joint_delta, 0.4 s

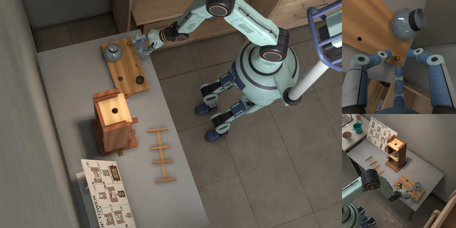R joints 32 42 120 -18 -38 71, 498 -292 131, 70 -27 -66, -1 -93 37, 33, tips 0 -25 147, 21 12 147, -21 12 146. Torso joints 280. Base. Camera 904 598 1945, -23 -26 -94, -94 32 14

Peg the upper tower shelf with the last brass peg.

R541554482497445485501t500500500i500500500m500500500 B500500500
